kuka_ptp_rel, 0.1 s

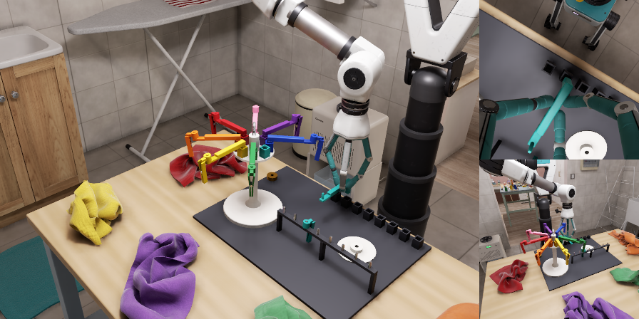R joints 93 23 -121 125 73 -65 19, 411 1 88, 2 0 -100, 7 100 0, 12, tips 0 -14 199, 10 7 198, -10 7 199. Torso joints 487. Base. Camera 1308 514 803, -61 -58 -54, -69 72 0

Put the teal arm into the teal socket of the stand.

PTP_REL {A1 2.16, A2 0.97, A3 1.63, A4 1.41, A5 2.97, A6 -1.14, A7 -3.14}
GRIP(0.0)
SET_index({index_x 1.3, index_y -0.8, index_z 0.5})
SET_torso({t1 2.8})
